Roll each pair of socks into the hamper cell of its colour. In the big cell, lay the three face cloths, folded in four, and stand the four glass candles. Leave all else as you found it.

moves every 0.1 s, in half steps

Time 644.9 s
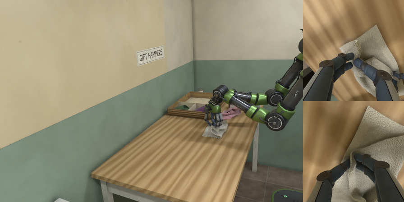C517 R589676652502600500600498501003t500491647i512509648m488512648e690630636 L588663616506599488457514589000t500509645i512494647m488492647e655635555

R510500499t500502499i500493499m500493499
Ri500492499m500492499
Ri500497498
Rm500491498
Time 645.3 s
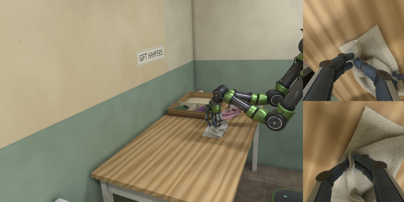C517 R590676652502600501600498501003t500488647i512507648m488509648e690630636 L588663616506599488457514589000t500509645i512494647m488492647e655635555

Rt500507497i500494497m500494497
Rt500513494i500489496m500490495
Rt500519491i500484494m500486493
Rt500520490i500483493m500485493
Rm500485493
R502498499
R502492501
R504482501
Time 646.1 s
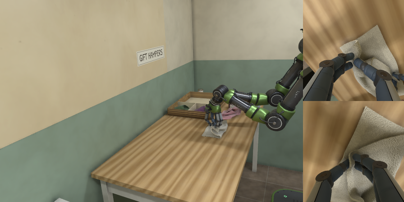C517 R590676652502600500600498501001t500489647i512506648m488508647e691630636 L588663616506599488457514589000t500509645i512494647m488492647e655635555

R509470502
R513458503
R520452505499500498500
R526450505499502498500
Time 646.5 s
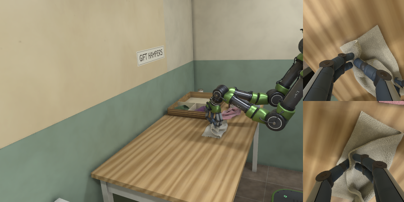C517 R591670653502600500600498501001t500489647i512506648m488508647e691631636 L588663616506599488457514589000t500509645i512494647m488492647e655635555

R531452508499504496500
R534456509499506496500
R534456511501506496500
R537458513501506496500
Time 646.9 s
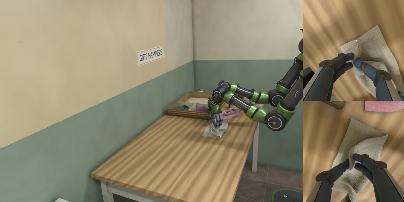C517 R596663654504600500600496498001t500489647i512506648m488508647e693631636 L588663616506599488457514589000t500509645i512494647m488492647e655635555

R539462514501506496500
R542466515500506494500
R543472519
R544476523498506494500
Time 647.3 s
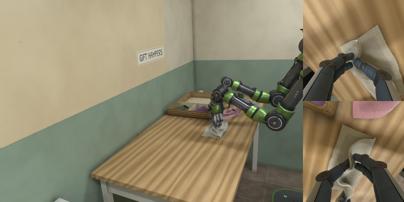C517 R602658656507600500600493495001t500489647i512506648m488508647e695632637 L588663616506599488457514589000t500509645i512494647m488492647e655635555

R545482527498506494500
R544488529500508494500
R536500531500508494500
R526508534500506494500
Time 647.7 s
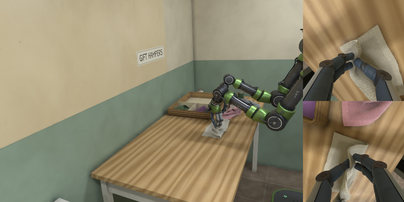C517 R609656661510600499599490491001t500489646i512506648m488508647e697634638 L588663616506599488457514589000t500509645i512494647m488492647e655635555

R514516529500504492500
R506518523500504494500
R502514514
hold
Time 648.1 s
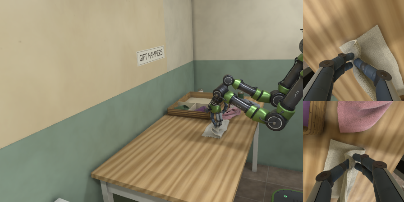C517 R611658665513599499599487489000t500490646i512506648m488508647e697633640 L588663616506599488457514589000t500509645i512494647m488492647e655635555

hold
hold
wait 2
R497502503499500496500 L498502501496500499500
R493508504498500494500 L495504504491498496500
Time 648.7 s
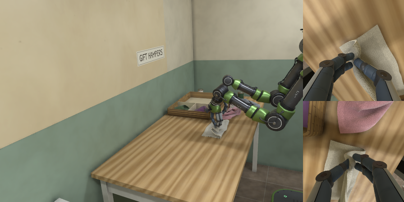C517 R611659665514599499598486489000t500490646i512506648m488508647e697633640 L588663616506599487457514589000t500509645i512494647m488492647e655635555

R488514508500502492500 L490508507486498494500
R484522511499502490500 L484514509479498491500
R479526512499502488500 L482516509476498488500
R479528514498502486500 L480516512474498489500
